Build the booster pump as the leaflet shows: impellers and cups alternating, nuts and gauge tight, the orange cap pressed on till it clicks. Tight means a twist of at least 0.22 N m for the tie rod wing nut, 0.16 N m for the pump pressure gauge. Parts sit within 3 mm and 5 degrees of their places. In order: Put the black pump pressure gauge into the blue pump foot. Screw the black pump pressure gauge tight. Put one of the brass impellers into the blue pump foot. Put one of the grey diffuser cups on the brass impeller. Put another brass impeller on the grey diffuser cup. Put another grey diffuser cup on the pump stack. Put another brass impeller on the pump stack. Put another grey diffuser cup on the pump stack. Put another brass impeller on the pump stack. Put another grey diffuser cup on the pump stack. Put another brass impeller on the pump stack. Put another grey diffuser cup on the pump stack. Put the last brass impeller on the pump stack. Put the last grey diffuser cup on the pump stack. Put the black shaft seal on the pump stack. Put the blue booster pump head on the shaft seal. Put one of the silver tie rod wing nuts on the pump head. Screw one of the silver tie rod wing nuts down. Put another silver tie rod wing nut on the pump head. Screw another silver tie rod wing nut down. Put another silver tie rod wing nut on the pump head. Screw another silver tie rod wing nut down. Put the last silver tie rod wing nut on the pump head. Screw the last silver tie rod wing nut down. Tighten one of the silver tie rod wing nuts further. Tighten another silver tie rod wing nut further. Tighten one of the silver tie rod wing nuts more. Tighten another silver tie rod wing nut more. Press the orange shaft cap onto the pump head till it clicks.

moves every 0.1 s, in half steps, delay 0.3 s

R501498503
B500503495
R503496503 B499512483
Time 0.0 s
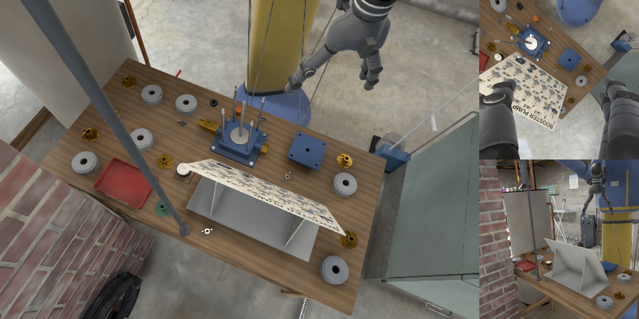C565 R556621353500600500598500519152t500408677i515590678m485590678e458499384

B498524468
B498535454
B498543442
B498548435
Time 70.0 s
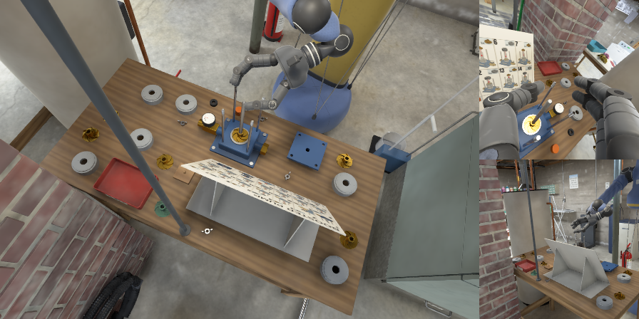C565 R511652369415542469453463580060t500458677i515541678m485540679e514637496

R414492551493510497500
R411504554494512500500
R411512554494512500500
R417528550492512499500
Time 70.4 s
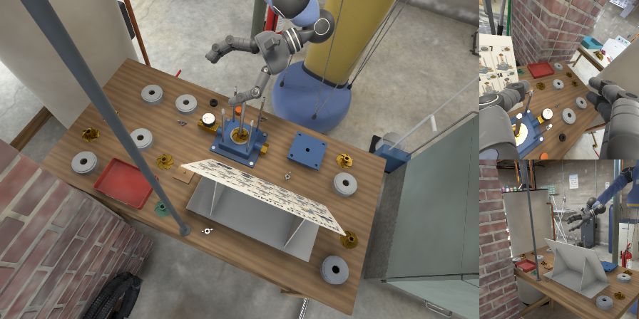C565 R493649379414543473457468585110t500433677i515566678m485565678e505638507

R422542548492512499500
R428556543492512499500
R431566542493512497500
R433574541494512498500
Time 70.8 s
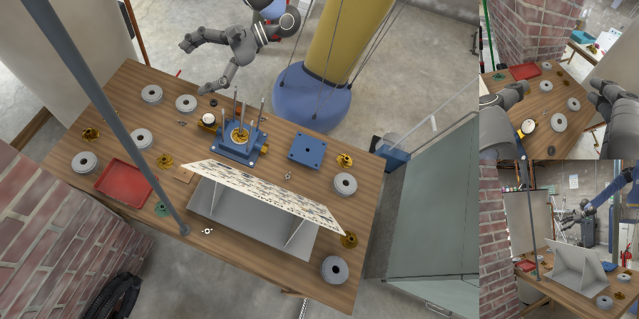C565 R474655390412542478465474590111t500432677i515566678m485566678e494635519

R433576541494510498500
R433572541492510499500
R433574541492512499500
R436574540493512497500
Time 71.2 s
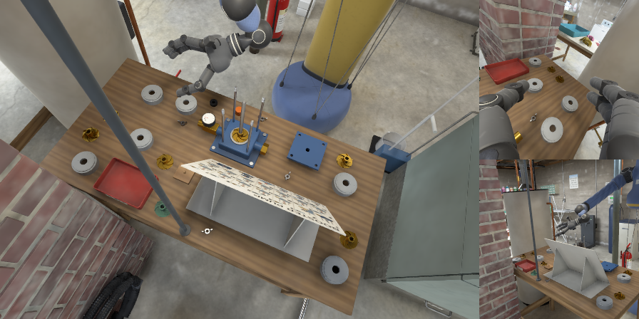C565 R460670398411542483472478594111t500432677i515566678m485566678e487630524

R434574539493510497500
R436572540493510497500
R438568539493510497500e483472504
R451558533494508498500e490484503
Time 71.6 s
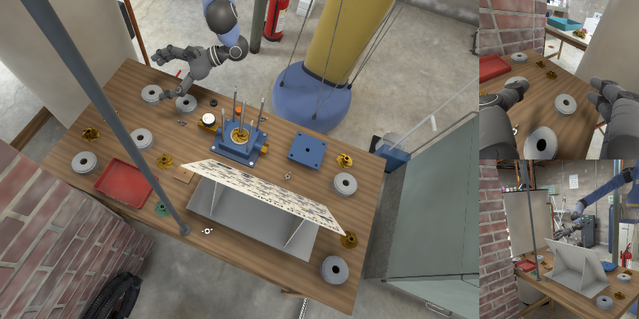C565 R444687407409541489481485597111t500432677i515566678m485566678e479621528

R463542524496506499500
R477528517498502499500
R488514510498500499500
R496504505498500499500
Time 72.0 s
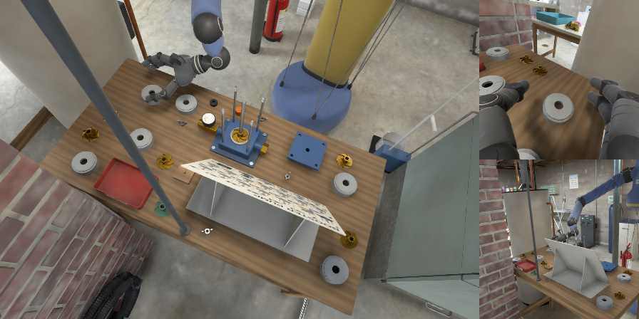C565 R431702415409540493488490599111t500432677i515566678m485566678e476615529

hold
hold
hold
R504502501
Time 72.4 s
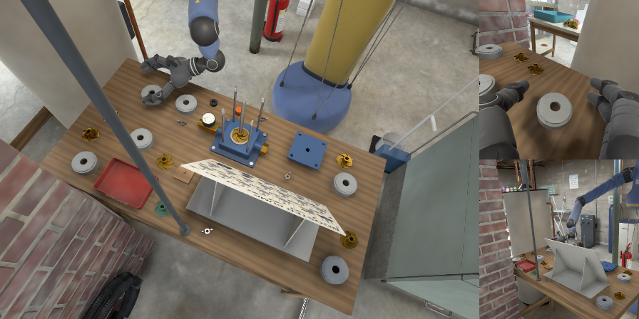C565 R428706417409540494489491599111t500432677i515566678m485566678e475614529

R504512501
R506526500
R509536499
R511542500
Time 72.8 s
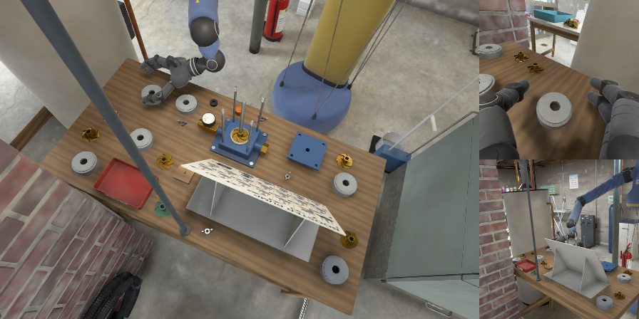C565 R428707417409541493489491599111t500432677i515566678m485566678e475614529

R508542501
R508530501
R506516500
hold
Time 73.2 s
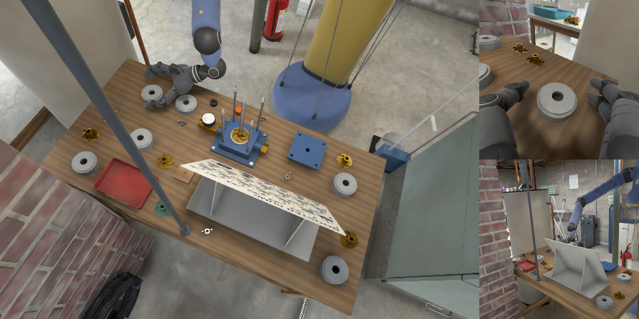C565 R429716417409540494489491599111t500432677i515566678m485566678e478616525

hold
hold
Rt500520500m500479501
R504498501
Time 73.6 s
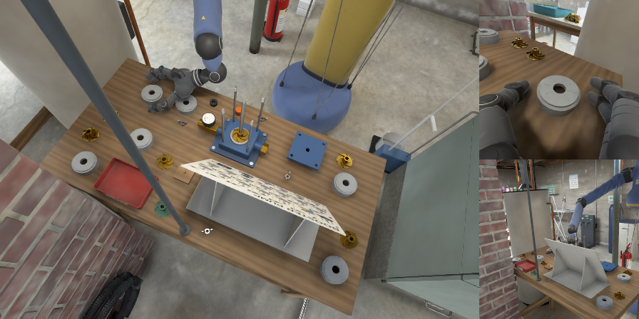C565 R429719417409540493489491599111t500432677i515566678m485566678e480617523

Rm500479500
Rm500488500
Rt500506499m500486499
Rt500510497m500481497
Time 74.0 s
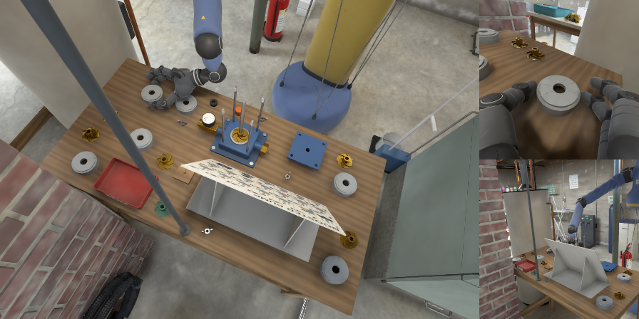C565 R429720417409541493489491599085t500449677i515566678m485548679e480617523

R502496501t500514496m500479496
Rt500516496
Rt500518497m500479496
Rt500519499
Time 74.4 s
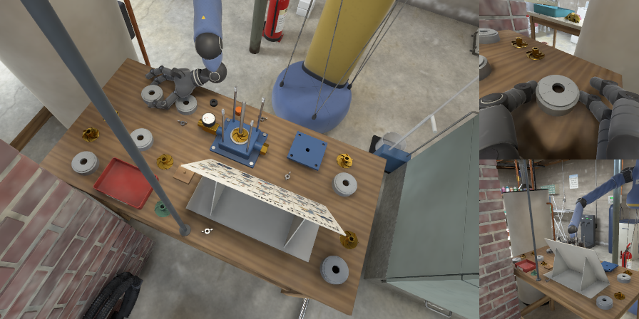C565 R429720417409541493489491599083t500450676i515566678m485544679e480617523

hold
hold
R504488501
R504476500
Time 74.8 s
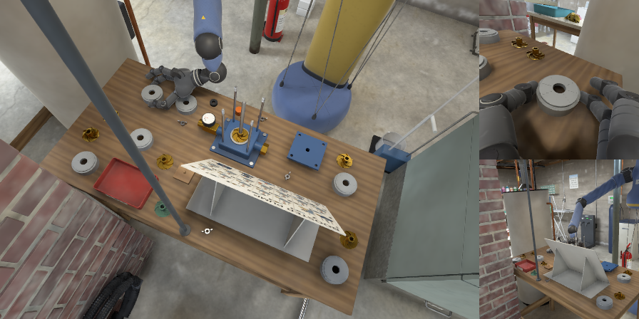C565 R429720417409541493489491599082t500452676i515566678m485546679e480617523

R513460494501498498500
R524444488500492496500
R539428481503486493500
R553416473504482491500e477480526
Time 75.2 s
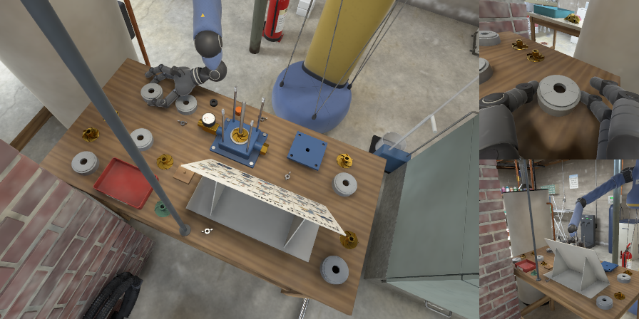C565 R430717417409541493488491599081t500452676i515566678m485546679e479616524

R569412464504478491500e479480522
R577412461504472491500e483472517
R583412455504468491500e481462510
R585414455504468491500e480456501
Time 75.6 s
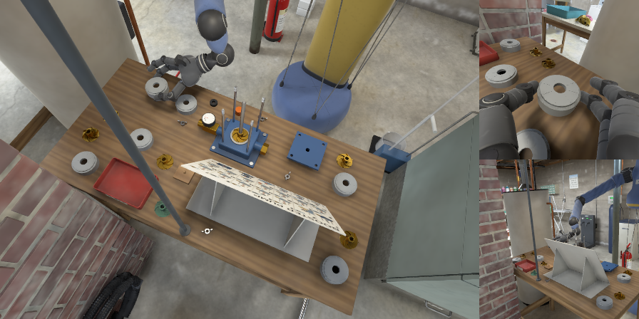C565 R439701411413547483476490597081t500452676i515566678m485546679e474612530

R586412453501468492500e481448495
R585414455500468496500e479442494
R583414456499468497500
R585412455499466497500
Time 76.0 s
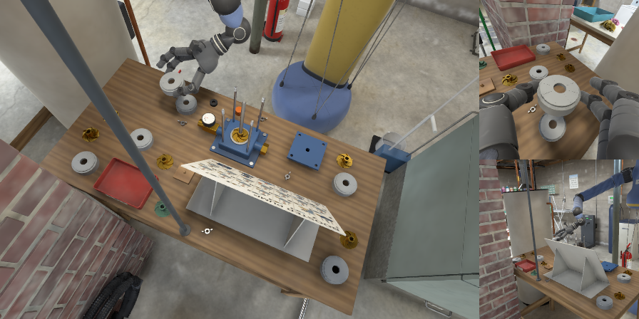C565 R457683401423553465454491588081t500452676i515566678m485546679e470606533

R585414455498466499500
R586416453496466500500
R588426454495466502500
R589440452492466503500
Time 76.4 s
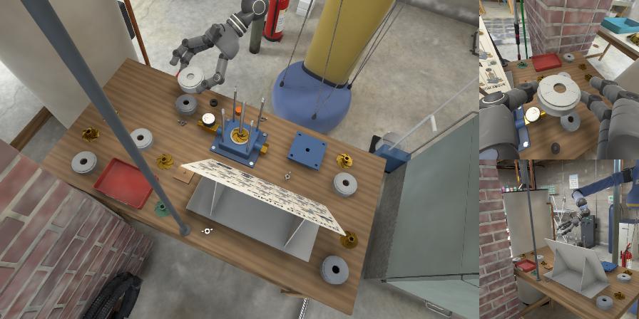C565 R475664391435554447433492574081t500452676i515566678m485546679e466593531

R591464451492468505500
R589486452491470507500
R580506458491474507500e513428449
R564516466491478507500e519426443
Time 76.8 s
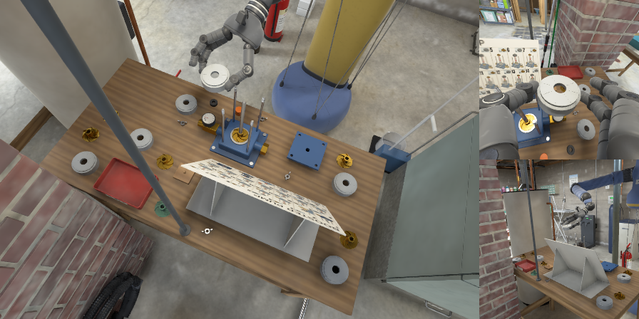C565 R494650380448549430418493556081t500452676i515566678m485546679e463577528

R545516476494484504500e518454458
R528512487495490502500e511482476
Re505496491
R504500501
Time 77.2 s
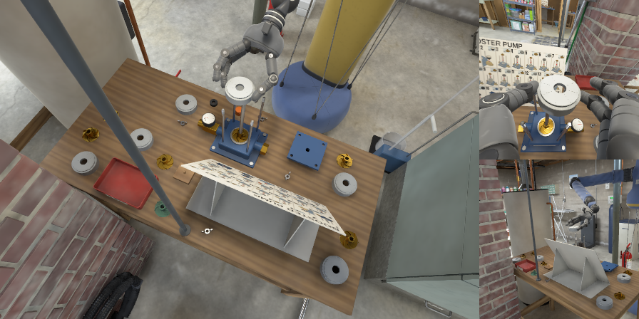C565 R509652371458542419410491542081t500452676i515566678m485546679e467564517

hold
R504498500
hold
hold
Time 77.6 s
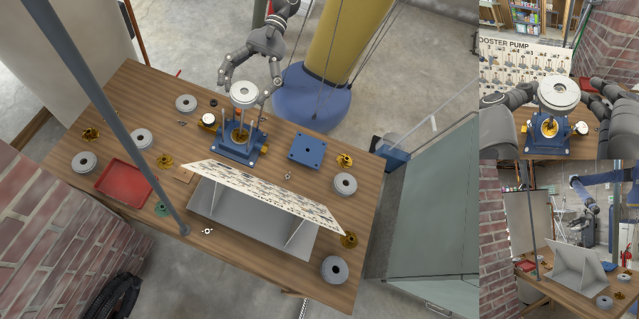C565 R511653371460541418409491540081t500452676i515566678m485546679e468561514

R504500500
R504504500502498501500
R504514500
R504524500503498499500
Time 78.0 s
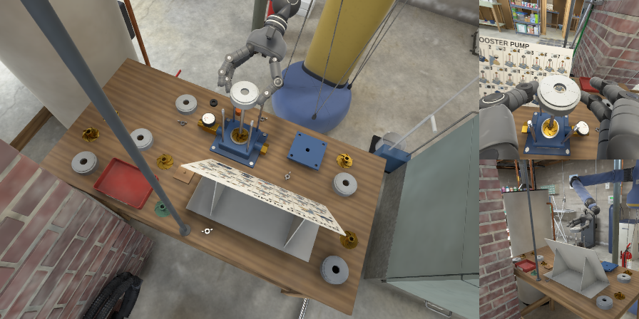C565 R512653370461541417409491539081t500452676i515566678m485546679e468561513

R505540498503496499500
R505552498
R504560500
R504566501
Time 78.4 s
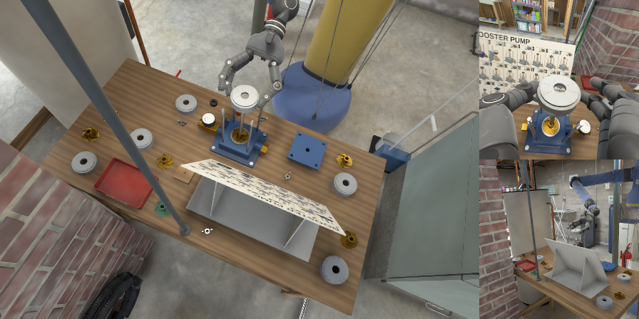C565 R512658370462542418408491538081t500452676i515566678m485546679e469562513

R502568501
R504568501
R504568501
R504568501
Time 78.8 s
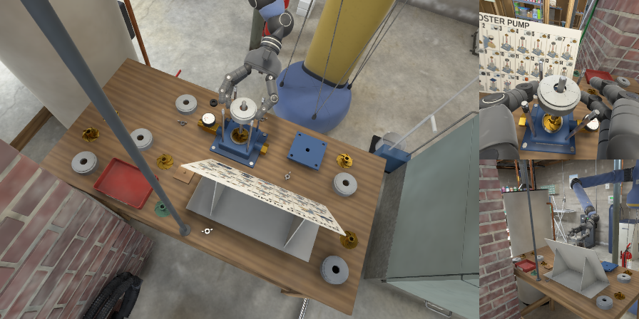C565 R512673369463542417408491537081t500452676i515566678m485546679e472567508

R503568503
R502566501
R504560501
R503550503
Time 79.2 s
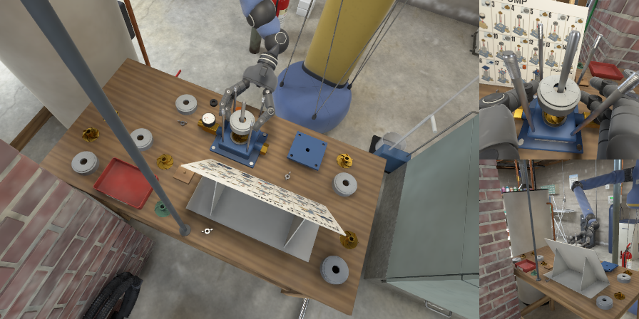C565 R512689369463542417407491537081t500452676i515566678m485546679e476574502

R504532501
R504518501
R502506501
hold
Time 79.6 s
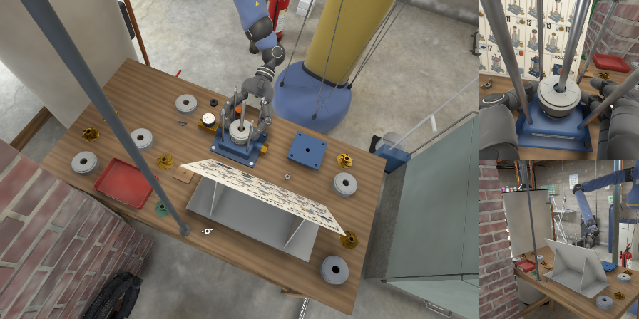C565 R512701370463542417407491537081t500452676i515566678m485546679e481581498

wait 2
R501500503
R501504503
R501508503
R502508501
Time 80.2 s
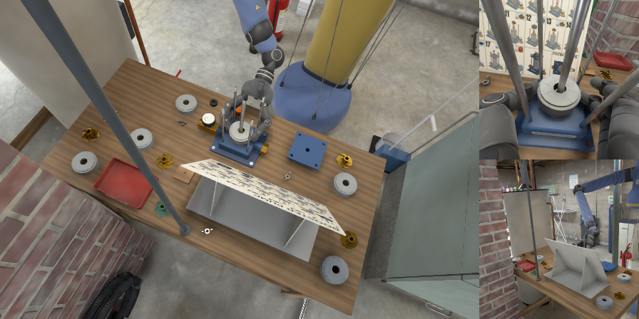C565 R512703370463542417407491537081t500452676i515566678m485546679e482583497

R502506501
R504506501
R504506501
R504506501
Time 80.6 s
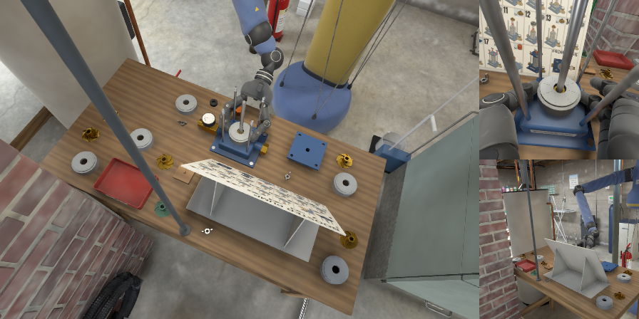C565 R512705370463542417407491537081t500452676i515566678m485546679e482584497

hold
R502496501
hold
hold
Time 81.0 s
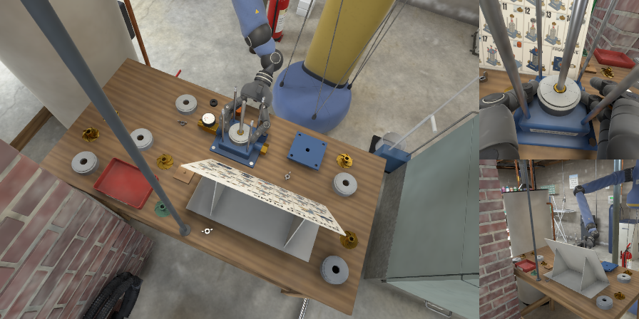C565 R512707370463542417407491537081t500453676i515566678m485546679e483585496

R504498501
hold
hold
Rt500499500m500478496
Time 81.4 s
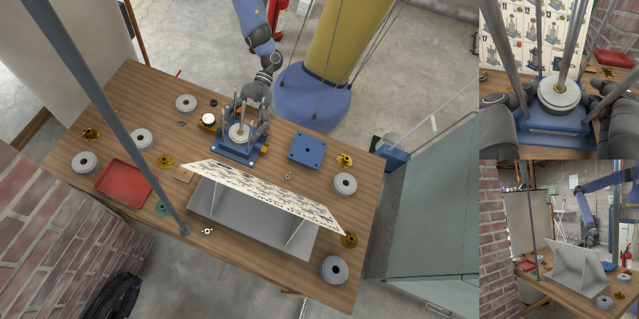C565 R512707370463542417407491537081t500453676i515566678m485547679e483585497

R504498501498500499500m500489499
Rt500501500m500501500
Rt500502500i500502500m500503500
R504498501t500500499i500504500m500504500
Rt500498500i500505500m500504500
Rt500489500i500505500m500511500
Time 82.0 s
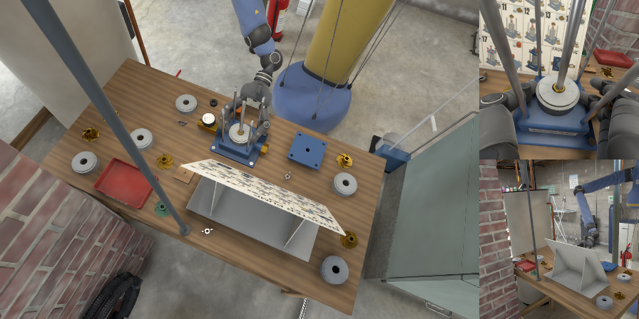C565 R512707370463542417407491537084t500449677i515566678m485546679e483585496

Ri500501500m500509500
Rt500494500i500498500
Ri500495500
Ri500494500
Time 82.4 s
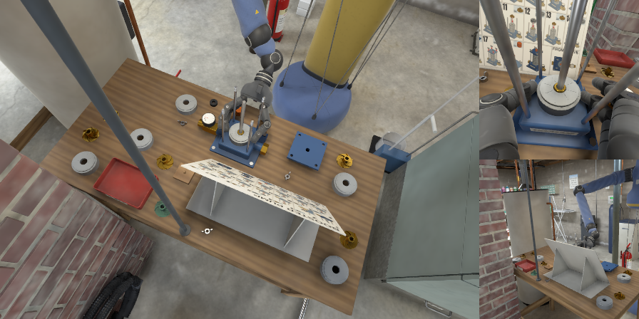C565 R512707370463542417407492537093t500446677i515571678m485553679e483585496

Ri500494500
Ri500494500
Ri500493500
hold
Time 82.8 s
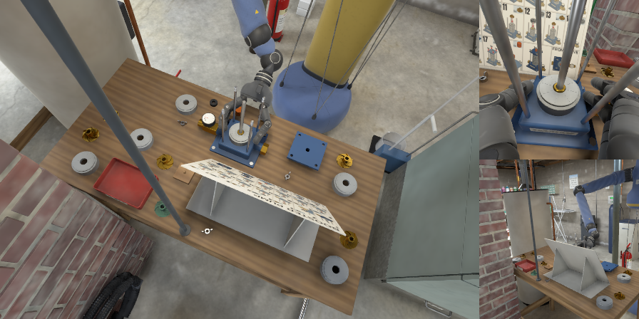C565 R512707370463542417407492537099t500441677i515567678m485558679e483585496

hold
R503496499
hold
hold
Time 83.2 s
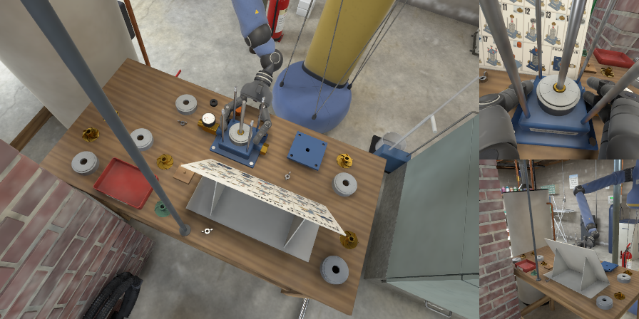C565 R512707370463542417407492537096t500440677i515560678m485558679e483585496

hold
R502486501
R502470501
R504444501
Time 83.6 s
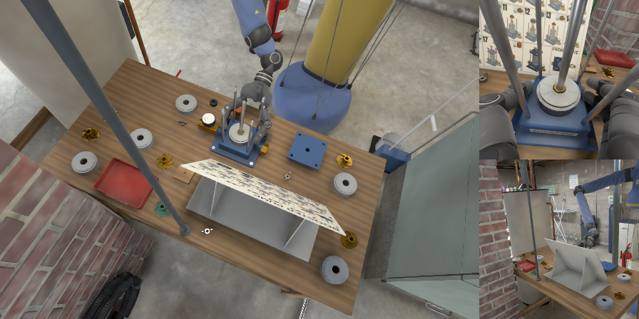C565 R512707370463542417407492537095t500440677i515559678m485558679e483585496

R504420500
R503400499
R502390501
R502382501
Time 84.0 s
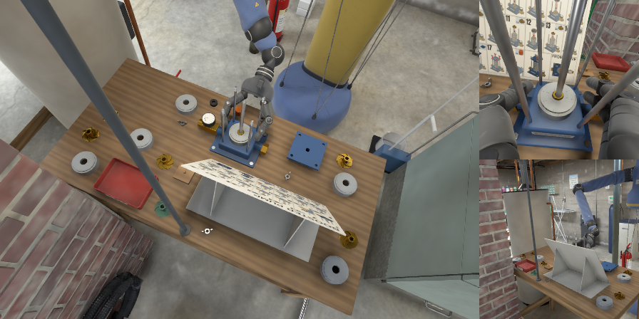C565 R512699370463542417407492537095t500440677i515559678m485558679e481581498

R503384499e466456545
R501394498
R502412501
R503436499
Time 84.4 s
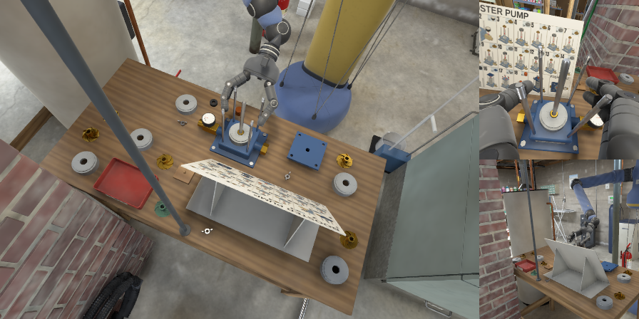C565 R512675370463542417407492537095t500440677i515559678m485558679e474568504

R503462499
R503480499
hold
hold
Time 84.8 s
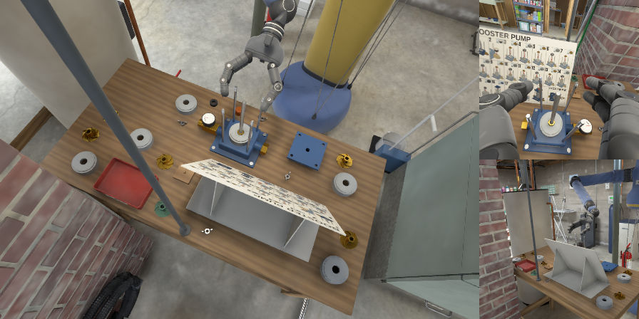C565 R512659370463542417407492537095t500440677i515559678m485558679e469561511

hold
R504490501t500502500i500496500m500497500
R499482502t500510500i500489500m500489500
R486474503502502501500t500510500i500488500
R467472507502504501500t500509500i500488500m500489500
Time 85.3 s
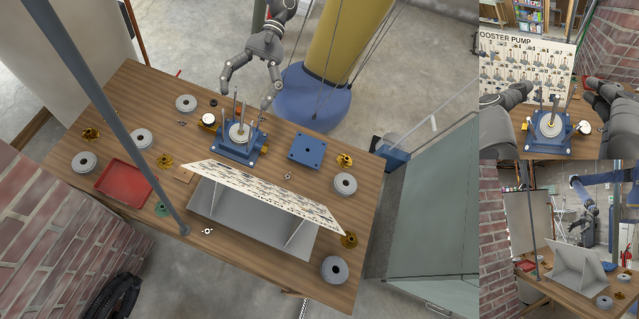C565 R512657370463542417407492537095t500440677i515559678m485558679e469560512

R444474513504508501500t500511500i500488500m500488500
R423480516506510502500t500511500i500488500m500488500
R406494518506512502500t500512500i500488500m500487500
R396514521507514503500t500512500i500488500m500487500
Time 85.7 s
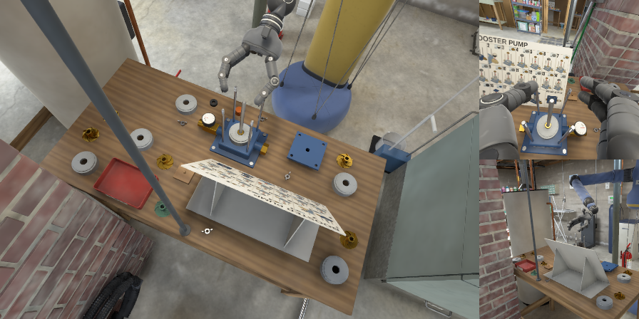C565 R508653371462542418408491538074t500450677i515547678m485547679e467559516

R393532524507516503500t500512500i500488500m500487500
R395542522506516502500t500511500i500494500m500493500
R398552521505516504500t500505500i500495500m500495500
R398556521506518507500t500502499i500497499m500497499
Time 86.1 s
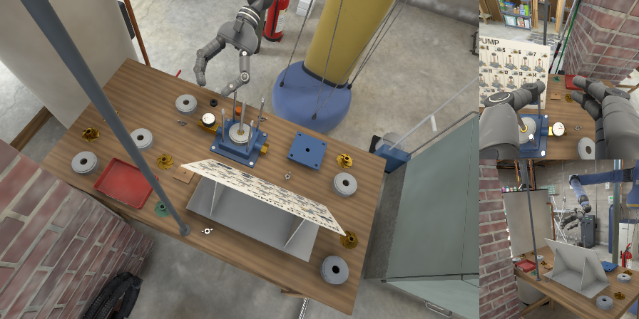C565 R487653375454545423412488546045t500464677i515532678m485532679e463558524

R398556521506518507500t500501500i500498500m500499500
R400556520505516504500i500499500
R400558522504516506500
R400558522504516506500
